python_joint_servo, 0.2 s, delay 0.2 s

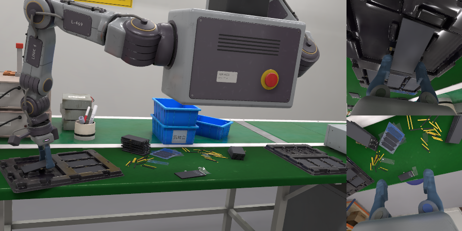R joints 137 0 44 104 35 -36 12, 364 -52 238, 0 0 -100, 0 -100 0, 72. L joints 119 51 -10 99 3 -16 57, 291 417 33, 6 -19 -98, 95 31 0, 46. Torso joints 491. Base. Camera -827 439 439, 92 -34 -21, -32 -94 10
right.servo_j([2.396, -0.005, 0.762, 1.819, 0.616, -0.631, 0.217])
right.gripper.move(0.072)
left.servo_j([2.083, 0.897, -0.182, 1.722, 0.050, -0.279, 0.994])
left.gripper.move(0.046)
torso.move(0.491)
base.move(0.000, 0.000, 0.000)

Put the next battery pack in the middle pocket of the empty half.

left.servo_j([2.078, 0.898, -0.181, 1.716, 0.048, -0.282, 0.993])
left.gripper.move(0.057)
